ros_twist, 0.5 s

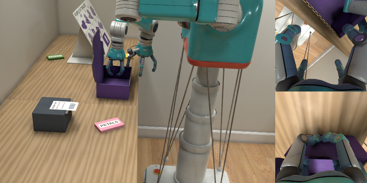R 425 -47 828, 5 3 -100, -71 70 -1, 16, tips 0 -8 121, 9 0 120, 0 21 119, -22 0 120. L 304 -38 869, 9 -13 -99, 100 2 9, 108, tips 0 62 123, 60 0 123, 0 -59 123, -60 0 123. Base. Camera 282 1343 1433, 2 -89 -45, -100 -5 6

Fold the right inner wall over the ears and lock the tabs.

right_twist: {linear: {x: 0.000, y: 0.000, z: 0.000}, angular: {x: 0.00, y: 0.00, z: 0.00}}
right_gripper: {position: 0.036}
right_thumb: {thumb_x: 0.000, thumb_y: -0.028, thumb_z: 0.004}
right_index: {index_x: 0.024, index_y: 0.000, index_z: 0.006}
right_middle: {middle_x: 0.000, middle_y: 0.006, middle_z: 0.007}
right_ring: {ring_x: -0.005, ring_y: 0.000, ring_z: 0.005}
left_twist: {linear: {x: 0.000, y: 0.000, z: -0.002}, angular: {x: 0.00, y: 0.00, z: 0.00}}
left_gripper: {position: 0.092}
left_thumb: {thumb_x: 0.000, thumb_y: -0.005, thumb_z: -0.002}
left_index: {index_x: 0.000, index_y: 0.000, index_z: 0.000}
left_middle: {middle_x: 0.000, middle_y: 0.000, middle_z: 0.000}
left_ring: {ring_x: 0.000, ring_y: 0.000, ring_z: 0.000}
cmd_vel: {linear: {x: 0.000, y: 0.000}, angular: {z: 0.000}}
